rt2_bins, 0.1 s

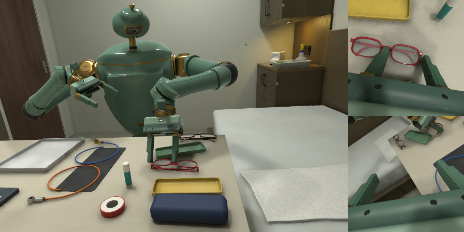R 456 -80 164, 34 83 -44, 88 -44 -16, 110. L 718 139 27, 59 -9 -80, -24 -97 -7, 62. Camera 1278 195 318, -96 -2 -29, 0 100 -8

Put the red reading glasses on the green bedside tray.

0 128 128 128 128 128 128 0 128 128 128 128 128 128 118
